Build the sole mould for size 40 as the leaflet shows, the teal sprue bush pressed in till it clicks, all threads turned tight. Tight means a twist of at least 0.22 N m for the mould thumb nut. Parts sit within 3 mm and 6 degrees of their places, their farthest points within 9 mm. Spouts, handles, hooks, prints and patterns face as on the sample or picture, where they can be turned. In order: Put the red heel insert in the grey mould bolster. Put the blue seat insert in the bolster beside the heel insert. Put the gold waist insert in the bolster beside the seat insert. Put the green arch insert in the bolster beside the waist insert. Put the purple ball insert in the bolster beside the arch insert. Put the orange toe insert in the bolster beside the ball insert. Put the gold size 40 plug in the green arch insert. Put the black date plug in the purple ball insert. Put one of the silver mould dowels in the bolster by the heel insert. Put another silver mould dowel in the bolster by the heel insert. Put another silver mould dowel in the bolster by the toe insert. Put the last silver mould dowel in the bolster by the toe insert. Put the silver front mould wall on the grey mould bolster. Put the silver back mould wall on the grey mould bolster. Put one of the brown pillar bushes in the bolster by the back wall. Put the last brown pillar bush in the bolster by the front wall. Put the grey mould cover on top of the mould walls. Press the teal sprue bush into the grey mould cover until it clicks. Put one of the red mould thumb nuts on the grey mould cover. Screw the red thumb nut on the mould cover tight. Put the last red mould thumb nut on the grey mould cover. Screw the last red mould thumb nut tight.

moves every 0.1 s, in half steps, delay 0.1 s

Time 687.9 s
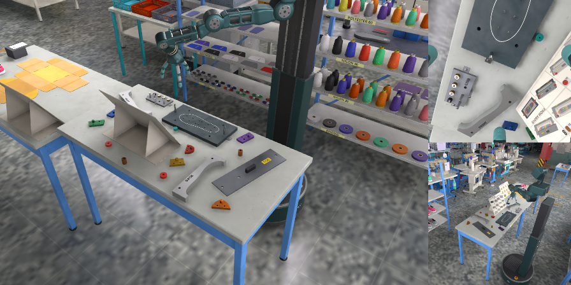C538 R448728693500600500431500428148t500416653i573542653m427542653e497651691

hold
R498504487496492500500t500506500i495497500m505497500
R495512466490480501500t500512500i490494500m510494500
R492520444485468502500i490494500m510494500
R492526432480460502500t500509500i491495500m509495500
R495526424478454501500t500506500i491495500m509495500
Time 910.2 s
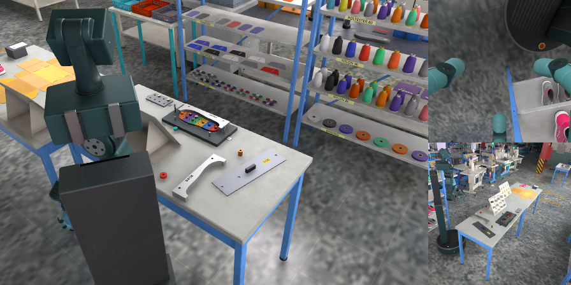C538 R371768482500600500512500401090t500446652i545526653m454527652e435729451

hold
hold
hold
R502478500500504500500t500501500i499499500m501499500
R510454508500510500500t500508500i491495499m510494500
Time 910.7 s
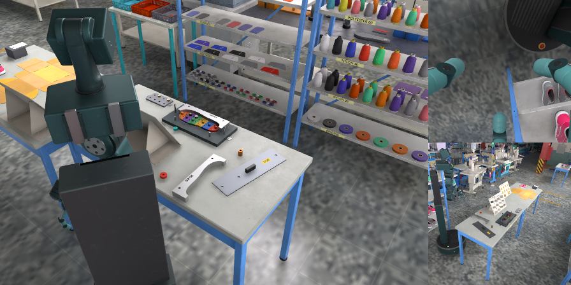C538 R371767482500600500512500401090t500446652i545526653m454527652e435729452

R529434525500526500500t500502500i499499500m502499500
R550430546500544500500t500509500i490494499m510494499
R568448567502558502500t500498500i504502500m496502500
R577472581504568502500
R581488587506570502500
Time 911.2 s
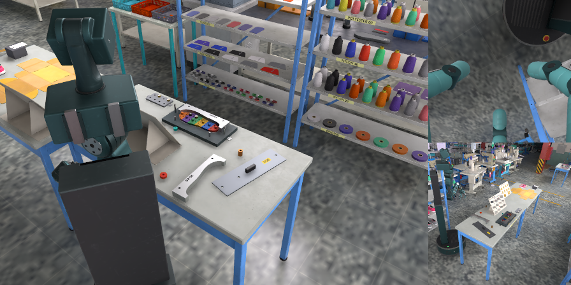C538 R382753493498600501477501403077t500452652i540523652m460523652e430729451

R583494591508570502500
R583498591510568500500
R585498589508566498500
R587498587508564498500
R589498583508562498500
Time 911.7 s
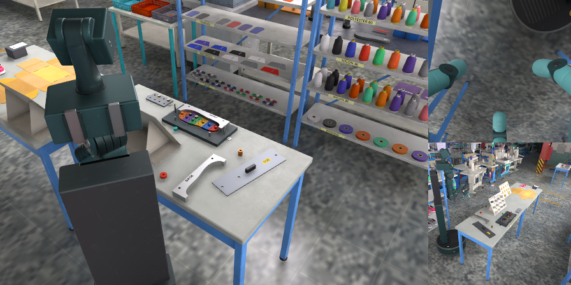C538 R404751516498600508425504434085t500449652i544526652m456526652e422730455

R593498582508558498500
R595498580506556498500
R595500578504554498500
R597500578504552500500
R599502576504550500500
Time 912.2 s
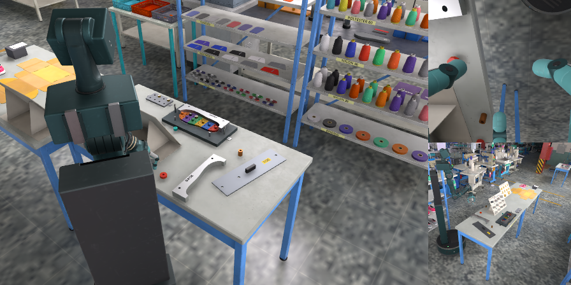C538 R428751537503599512402506480086t500449652i544526652m456526652e420727473

R599502576504550500500
R597504574502548502500
R599504574500548504500
R601506574498548506500
R599506572496548506500
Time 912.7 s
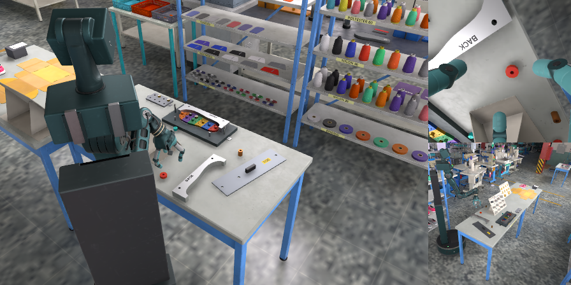C538 R454751556505599510403502524086t500449652i544526652m456526652e429718497

R590506561492546508500
R578504549490542510500
R555500530492532508500
R532498513494520504500
R510500502496510502500
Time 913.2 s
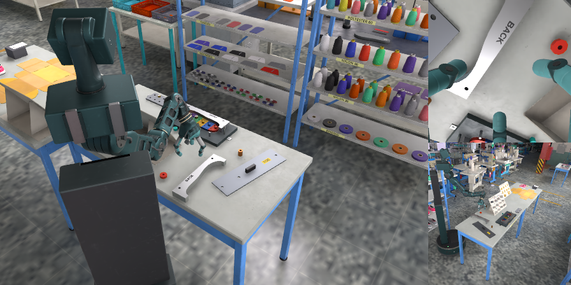C538 R474753569500600501418499557086t500449652i544526652m456526652e441701516

R502500500
hold
hold
hold
R500510500e498512498
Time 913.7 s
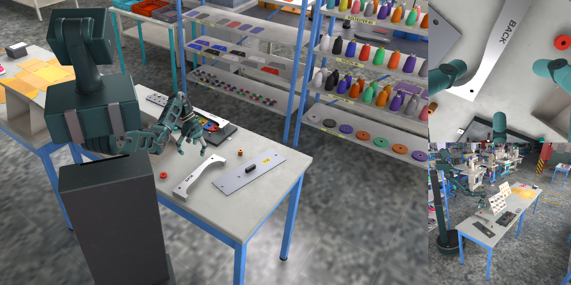C538 R474752569499600500419499559086t500449652i544526652m456526652e442700516

R500526500e498528498
R498542498e498542498
R498550500e498544498
R500552500e500544500
R500548500e500544500
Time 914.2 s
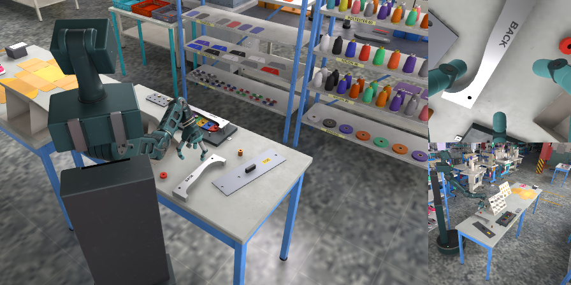C538 R474762569499600500419499559086t500449652i544526652m456526652e442709516

R500536500e500544500
R500520500e500534500
hold
hold
hold
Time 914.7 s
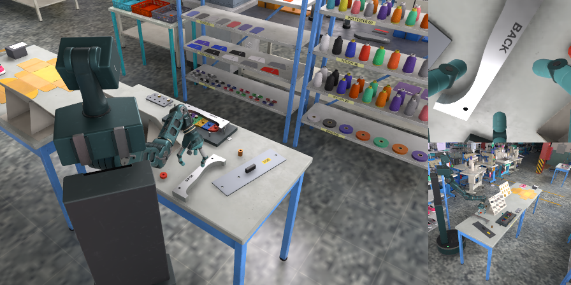C538 R474768569499600500419499559086t500449652i544526652m456526652e442716516

hold
R500504500
R498518500
R494534502
R492552502500500498500
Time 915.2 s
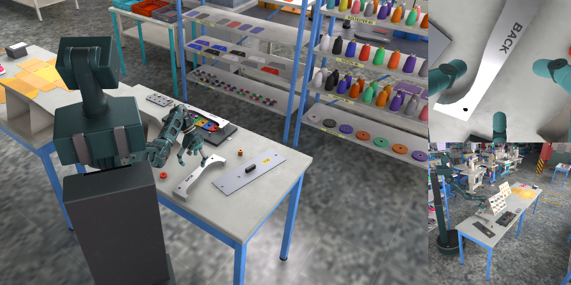C538 R474771569499600500419499559086t500449652i544526652m456526652e442716516

R492562502
R494560502
R498548502
R500540500
R500534500
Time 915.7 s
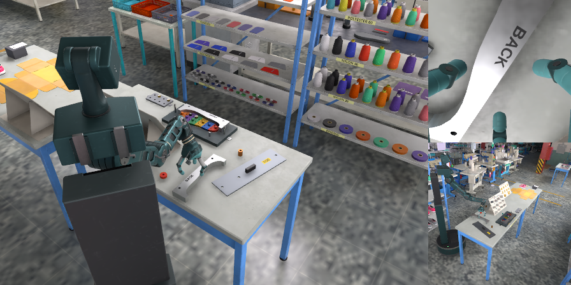C538 R473785569500600500419500559086t500449652i544526652m456526652e441715518

R500520500
hold
hold
hold
Rt500506500i491495500m509495500
Ri484491502m517490502
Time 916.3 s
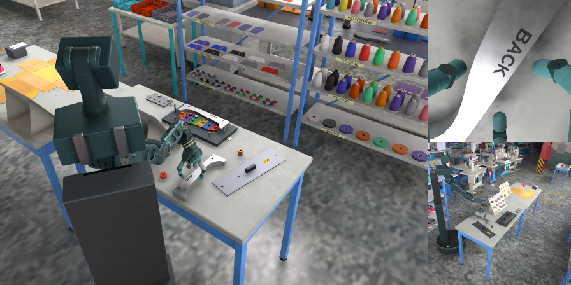C538 R473789569500600500419500559085t500449652i544526652m456526652e441714518

Ri487492504m514492504
Ri486492503m514492503
Ri484491500m517490499
Rt500502500i481489497m519489497
Rt500503500i485491496
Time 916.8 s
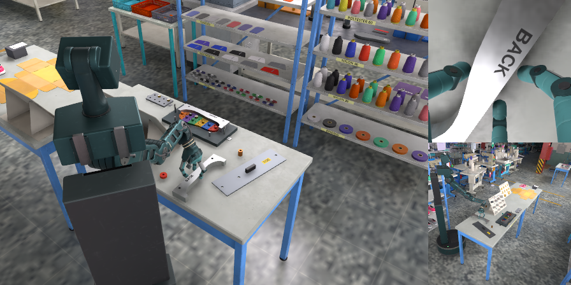C538 R473789569500600500419500559048t500455652i523513655m478513655e441714518

Rt500504501i491495498
Rt500504500m504497498
Ri495497499m506497498
Rt500504499i493496498m508496497
Rt500504498i491495496m509495496
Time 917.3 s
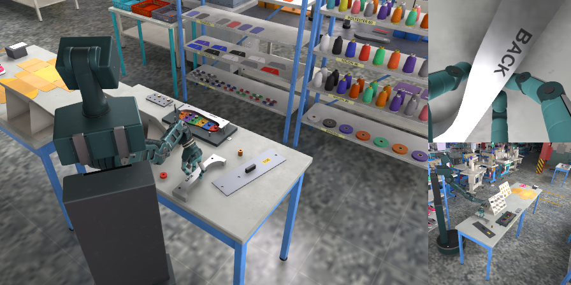C538 R473788570500600500419500559030t500455653i511507653m489506653e441714518

Rt500501499i498499499m503498499
Rt500501500m505497500
Rt500501500
Rt500501500m505497500
Rt500510498i488493493m512493492
Rt500529491i469482474m531482472
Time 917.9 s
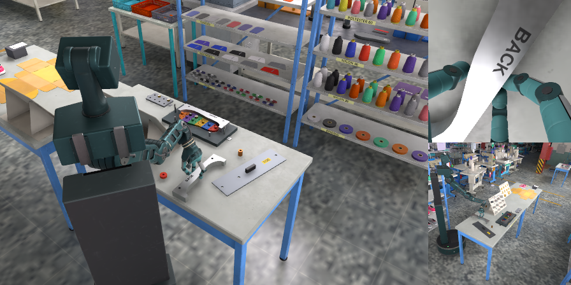C538 R473788570500600501419500559029t500454653i510506653m492505654e441714518

Rt500545481i458476454m542476449
Rt500549476i459476450m542476445
Ri459476449m542476447
R500498500500500500500t500548477m542476446
hold
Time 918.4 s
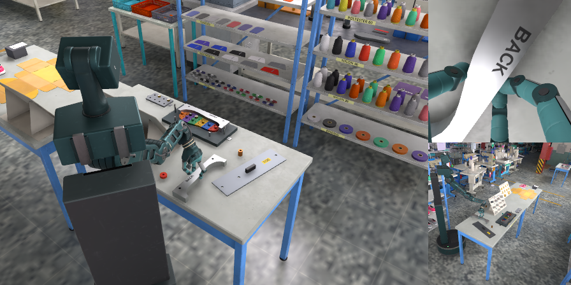C538 R473789569500600500419500559021t500455652i505503650m495503651e441713518

hold
R500496500
R500486500
R500476500
R500466502
R500458500500498498500
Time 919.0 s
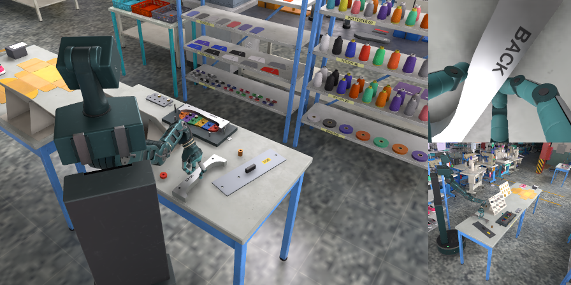C538 R473787570500600500419500559021t500455652i505503650m495503651e441715517

R498440494504496496500
R497432486506494494500
R491440474508492492500
R487452465508490492500
R487468463506494494500
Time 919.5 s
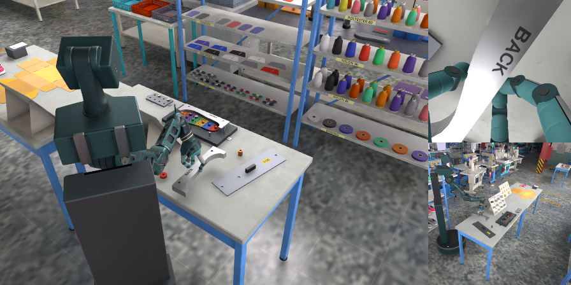C538 R472775566502600505416499555021t500455652i505503650m495503651e438725508

R491478472504496496500
R497488484
R500492496
R500494500
hold
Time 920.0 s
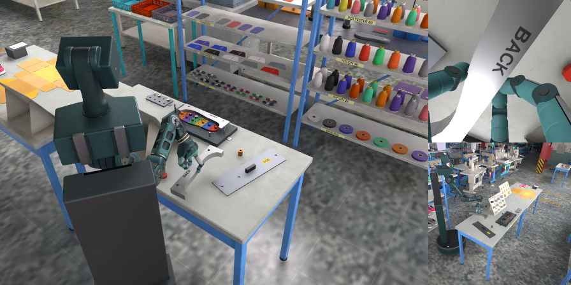C538 R470772561504600508415499552021t500455652i505503650m495503651e437729503

B501500500
B504500495
B511500486
B520500476
R502494502 B529499470
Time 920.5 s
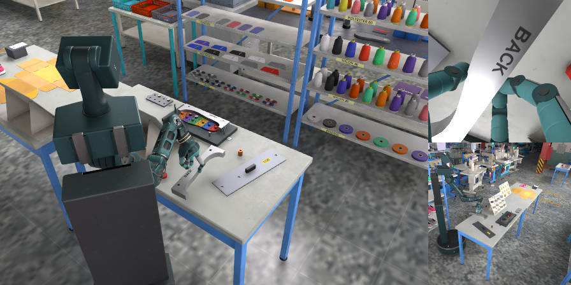C538 R475772562504600508417499556021t500455652i505503650m495503651e439729507

B537499464
R500496504498500496500 B544499456
B549499447
R500494500 B554498438
B558498431
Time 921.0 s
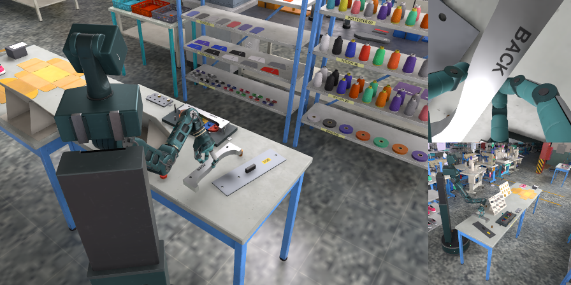C538 R493772574506600507429500570021t500455652i505503650m495503651e449729527

R503494497498502498500 B561497426
B563497421
B565496419
B564496420
B563496420
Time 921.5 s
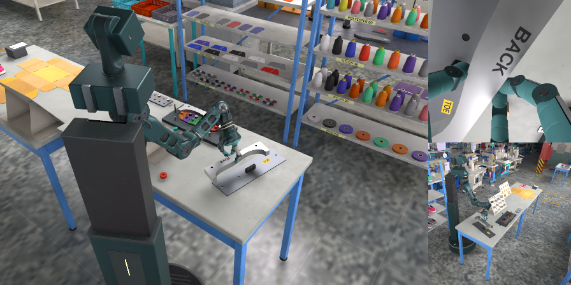C538 R525772583508600504452500588021t500455652i505503650m495503651e469728551

B560496423
B557497427
B552497434
B547498440
R496490498 B540498448
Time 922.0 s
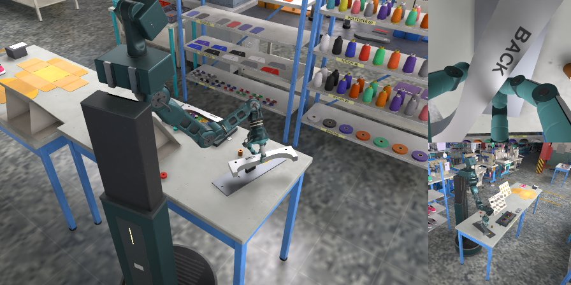C538 R556772582508600502477500597021t500455652i505503650m495503651e493728566

B533499458
B526499467
R494490497499498499500 B517499477
B508499487
R493490499 B502500490
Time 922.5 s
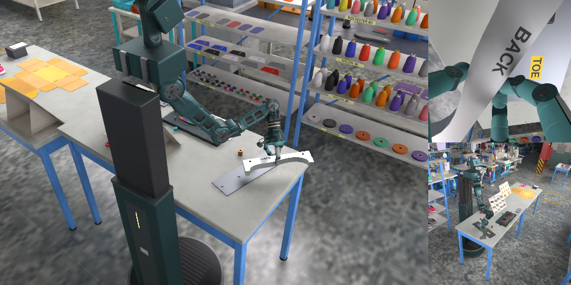C538 R570773580509600501488500599021t500455652i505503650m495503651e503729571

B500500480
R498490496 B500500461
R501492496 B500500444
B500500434
R501494496 B500500432
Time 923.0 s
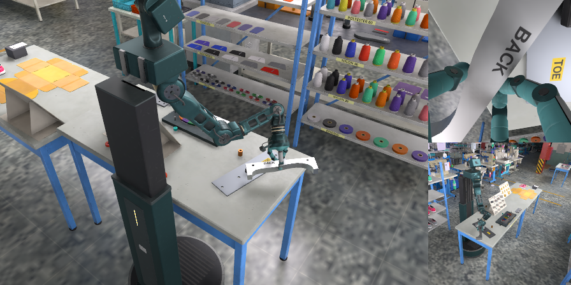C538 R574772565509600500500500600021t500455652i505503650m495503651e508729562

B500500435
R496490500 B500499443
B499499456
B499499474
R498492506
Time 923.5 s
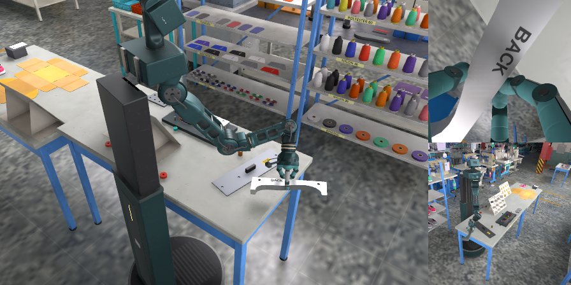C538 R578772537509600498521500598021t500455652i505503650m495503651e512729550

R498492506
hold
hold
hold
hold
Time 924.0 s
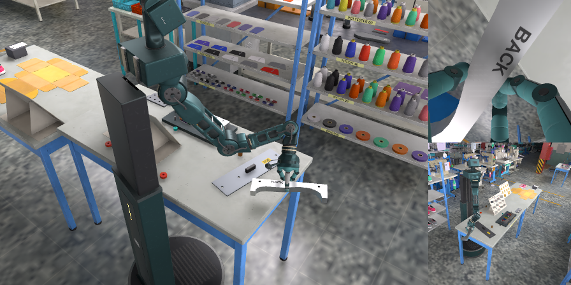C538 R578772537509600498521500598021t500455652i505503650m495503651e512729550

R501472509497490497500 B500500500
R499452523495480491500
R481450555495466491500
R454464585493454495500
R436476602494448498500
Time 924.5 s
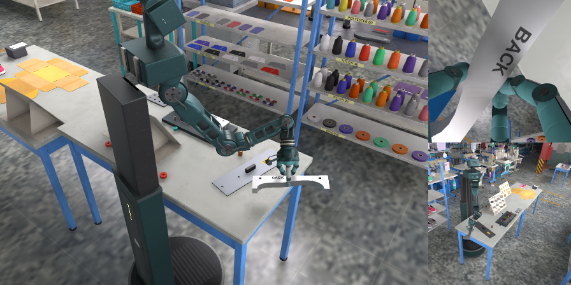C538 R576765545514599499503501600021t500455652i505503650m495503651e505733554

R430484601496448500500
R426492595496448505500
R424496595497446507500
R423496592499446508500
R421496591498444510500
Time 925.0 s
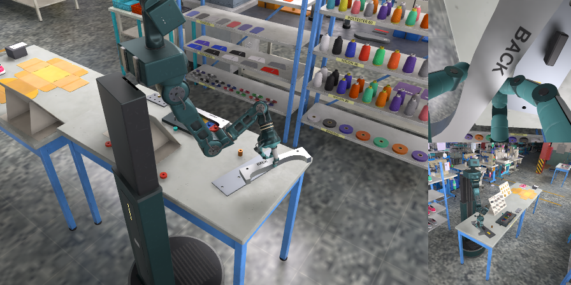C538 R557764571510599502456503590021t500455652i505503650m495503651e490739561

R419498591497440507500
R420498593495434507500
R426496595496430505500
R429492599497428501500
R431494600499426502500
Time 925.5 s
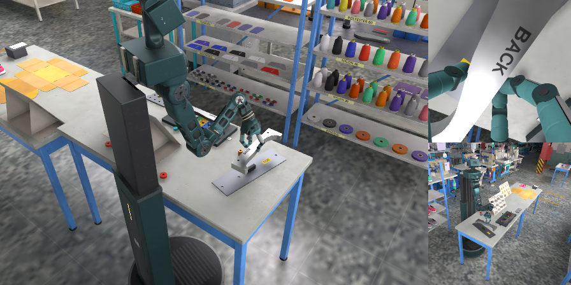C538 R537765595502600503414500551021t500455652i505503650m495503651e479742564

R431494600500426500500
R430492601498426499500
R427492603498426499500
R429492603498430499500
R430492601500434500500
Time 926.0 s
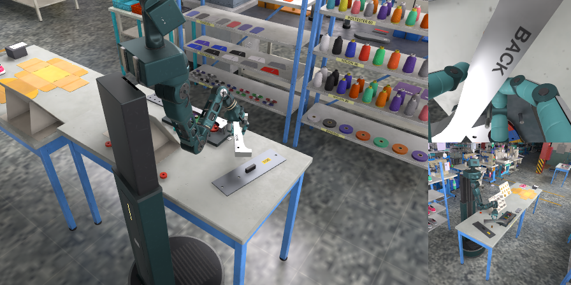C538 R518765622499600501401499486021t500455652i505503650m495503651e473741570

R430492601501436498500
R430492601501440498500
R430492601501444498500
R431494600503448499500
R435498593503456499500
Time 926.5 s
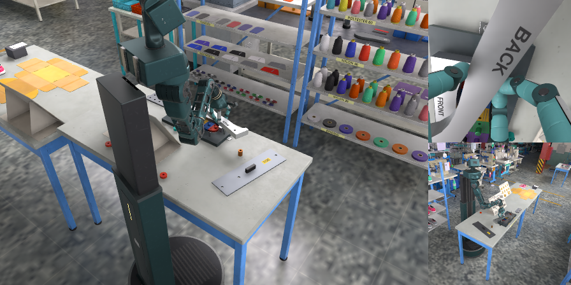C538 R500765648499600498423498436021t500455652i505503650m495503651e470737582

R444502581503466499500
R459506559503476499500
R475508537504486500500
R489502517
hold
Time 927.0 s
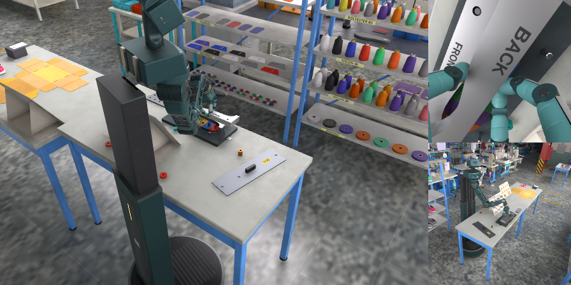C538 R488769664500600498441498419021t500455652i505503650m495503651e468733590

hold
R501490498503500499500
R496490499
R483482493503500497500
R465474486
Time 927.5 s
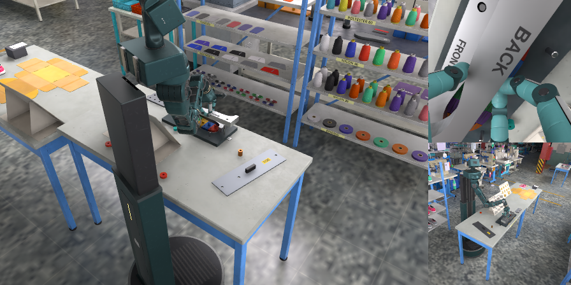C538 R488769665500600498441499420021t500455652i505503650m495503651e467733589

R434476476
R409486469
R407504468
R422520474
R455528484
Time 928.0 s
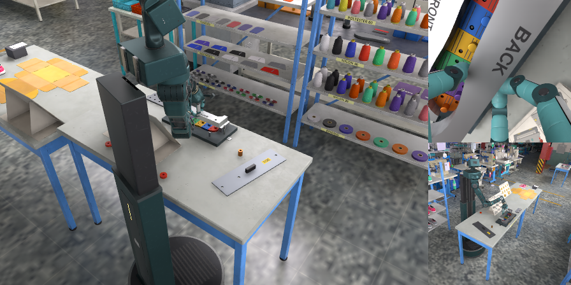C538 R469768658501600499441500420021t500455652i505503650m495503651e459737583

R483524493
R501512498
hold
R501492498
hold
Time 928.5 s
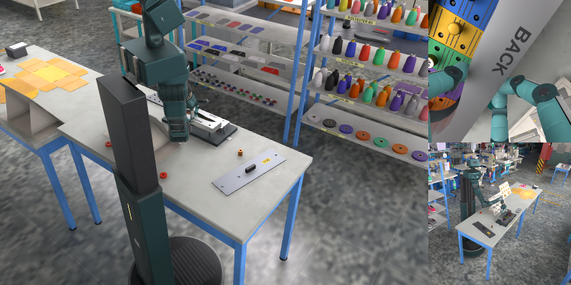C538 R465774657500600499441499420021t500455652i505503650m495503651e458738581

hold
hold
R501490498
hold
R501490498
hold
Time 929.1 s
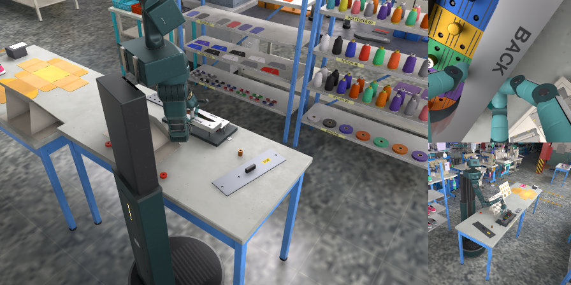C538 R465773657500600499441499420021t500455652i505503650m495503651e458738581

hold
R499498497
R499506497504500500500
R497512497
R499512497
R499510497
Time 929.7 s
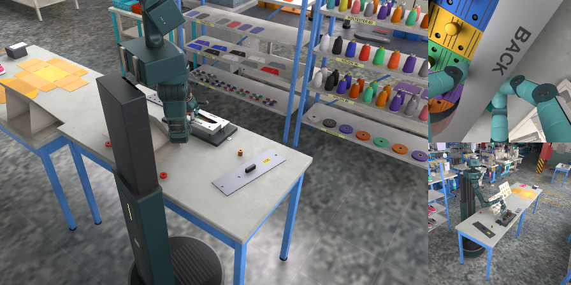C538 R465777657500600500441500420021t500455652i505503650m495503651e459739579

R501508498
hold
hold
hold
hold
R501502498
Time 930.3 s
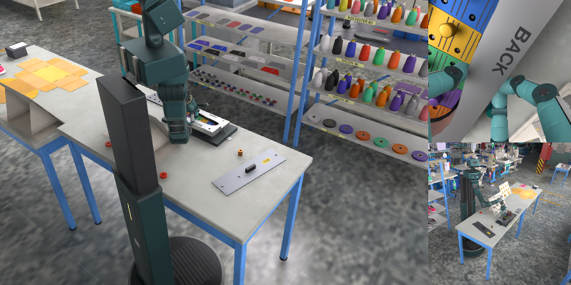C538 R465779657500600500441500420021t500455652i505503650m495503651e459739579

R499514497
R500520496
R500518496
R499514497
R499508497
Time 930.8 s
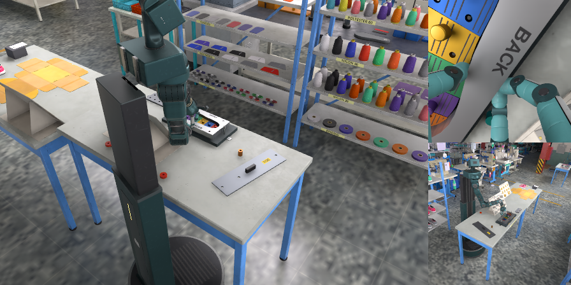C538 R465784657500600500441500420021t500455652i505503650m495503651e459739578

hold
hold
Rt500538486i466480465m535480463
R501496498t500514497i486492491m514492490
R501494498503500499500t500499500i500500501m499500500
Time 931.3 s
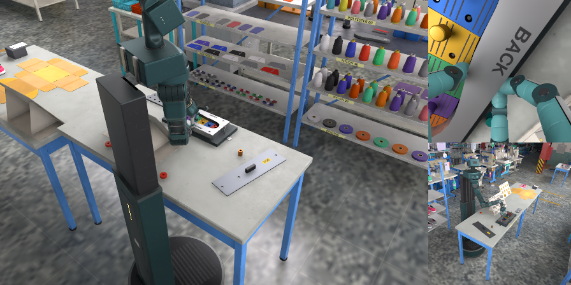C538 R465784657500600501441501420021t500455652i505503650m495503651e459739578

R501494498t500499500i501500500
R501492498t500499500i501501500m499500500
R501492498500500500500t500499500i501501499m499500499
R500480500t500496500i506503500m495503500
R500462500t500489500i517510501m485509500
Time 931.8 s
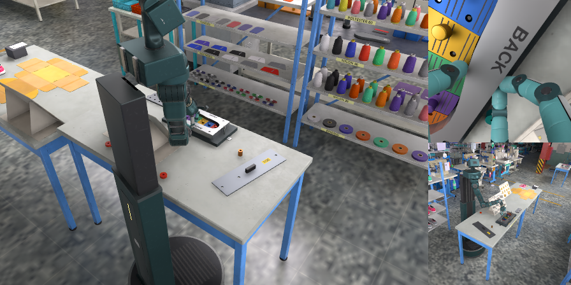C538 R465781657501600502441502420029t500451652i508505651m492505652e459739577

R500440500500504500500t500484500i527516502m475514501
R498422499500508500500t500483500i532518501m469518500
R500402500500512500500t500487500i525515500m473516500
R500388500498514499500t500494500
R498380499498516499500t500499500i507504500
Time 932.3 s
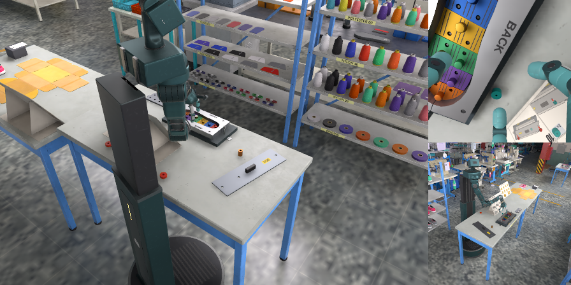C538 R465759657501600502434502424097t500430652i543525652m457525652e458736585

R496378500500518500500t500503500
R486380509504516500500t500505500
R476386518510512495500t500505500
R463392528516508491500t500505500
R450396534521504489500t500505500
